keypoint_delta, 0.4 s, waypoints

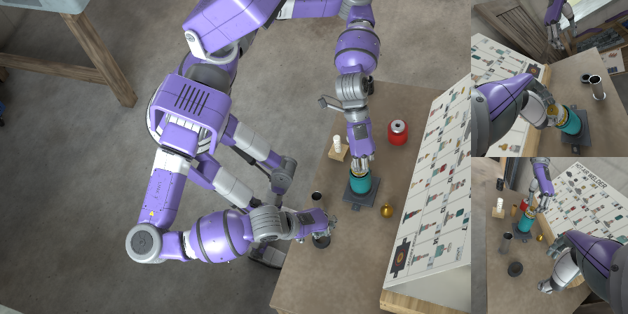R -116 1344 607, 1 100 0, 92 0 40, 58, tips 15 10 124, 24 84 126, 6 83 125, -10 40 66. L 20 1365 814, 0 100 -3, -10 3 99, 23, tips 14 -27 124, 24 -65 126, 7 -64 126, -10 -41 57. Base. Camera 1527, -20 82 53, 97 23 0

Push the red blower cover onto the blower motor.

R500500500t500500500i500500500m500500500r500500499 L503489505496501529504500471t501517500i500482499m500482499r500501506 B500500500
